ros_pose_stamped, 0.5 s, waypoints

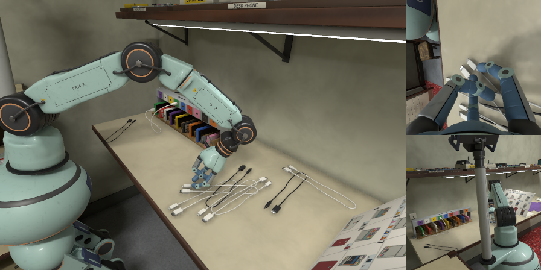R 360 -285 30, -50 37 -78, 63 -46 -62, 26, tips 0 29 102, 15 9 146, -15 9 146. Base. Camera 2 -806 536, 54 70 -46, 80 -60 1
pose: {position: {x: 0.3599, y: -0.2855, z: 0.0297}, orientation: {x: -0.842, y: -0.427, z: 0.146, w: 0.296}}
gripper: {position: 0.0262}
thumb: {thumb_x: 0.0000, thumb_y: 0.0288, thumb_z: 0.1020}
index: {index_x: 0.0146, index_y: 0.0087, index_z: 0.1463}
middle: {middle_x: -0.0153, middle_y: 0.0086, middle_z: 0.1462}
base: {forward: 0.0000, left: 0.0000, turn_left: 0.000}

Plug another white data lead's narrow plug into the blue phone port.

pose: {position: {x: 0.3550, y: -0.2851, z: 0.0109}, orientation: {x: -0.842, y: -0.428, z: 0.146, w: 0.296}}
gripper: {position: 0.0264}
thumb: {thumb_x: 0.0000, thumb_y: 0.0287, thumb_z: 0.1021}
index: {index_x: 0.0151, index_y: 0.0100, index_z: 0.1469}
middle: {middle_x: -0.0159, middle_y: 0.0091, middle_z: 0.1470}
base: {forward: 0.0001, left: 0.0000, turn_left: 0.000}
